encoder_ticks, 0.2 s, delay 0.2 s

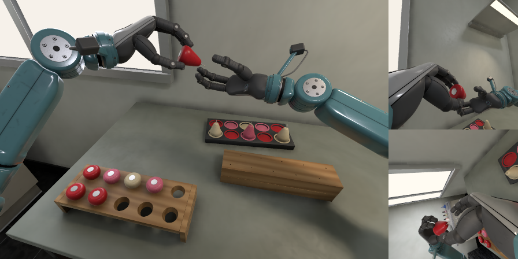R joints 64 62 -44 107 128 -24 94, 585 -173 295, 15 87 48, 74 22 -63, 59, tips 15 9 125, 21 83 125, 4 83 126. L joints 84 7 -40 75 94 -45 7, 593 -114 327, -16 -86 -48, -65 46 -61, 33, tips 14 -21 124, 24 -69 125, 6 -69 126. Torso joints 215. Base. Head -16 38. Camera 191 -24 441, 76 -22 -61, -28 -96 0
2781,2750,1546,3270,3505,1775,3115,59,15,9,125,21,83,125,4,83,126,2999,2130,1591,2899,3118,1531,2127,33,14,-21,124,24,-69,125,6,-69,126,215,0,0,2048,1865,2479

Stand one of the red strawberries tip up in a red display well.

2900,2721,1436,3279,3396,1825,3255,46,15,15,125,21,75,125,4,75,126,2999,2130,1591,2899,3118,1531,2127,18,17,-38,120,23,-60,123,6,-61,123,215,0,0,2048,1864,2478
